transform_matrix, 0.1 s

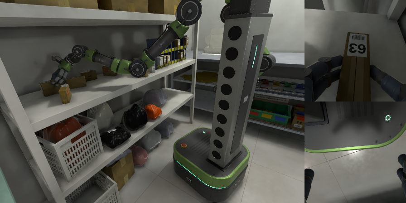R 32 -218 446, 0 0 -100, 100 0 0, 126, tips 0 -75 146, 12 74 147, -12 74 147. L 518 843 884, -15 73 -67, 98 21 0, 35, tips 0 27 145, 12 -25 147, -12 -25 147. Base. Camera -499 903 1114, 73 -54 -41, -61 -79 -6
right matrix: 0.001 1.000 -0.001 0.032 1.000 -0.001 -0.001 -0.218 -0.001 -0.001 -1.000 0.446; gripper: 0.126; thumb: 0.000 -0.075 0.146; index: 0.012 0.074 0.147; middle: -0.012 0.074 0.147
left matrix: -0.136 0.979 -0.154 0.518 0.652 0.205 0.730 0.843 0.746 -0.002 -0.666 0.884; gripper: 0.035; thumb: 0.000 0.027 0.145; index: 0.012 -0.025 0.147; middle: -0.012 -0.025 0.147
base: 0.000 0.000 0.000

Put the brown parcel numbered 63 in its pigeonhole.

right matrix: 0.001 1.000 0.000 0.032 1.000 -0.001 0.000 -0.218 0.000 0.000 -1.000 0.446
left matrix: -0.136 0.979 -0.154 0.518 0.652 0.205 0.730 0.844 0.746 -0.001 -0.666 0.887; gripper: 0.020; thumb: 0.000 0.016 0.142; index: 0.012 -0.017 0.145; middle: -0.012 -0.016 0.145
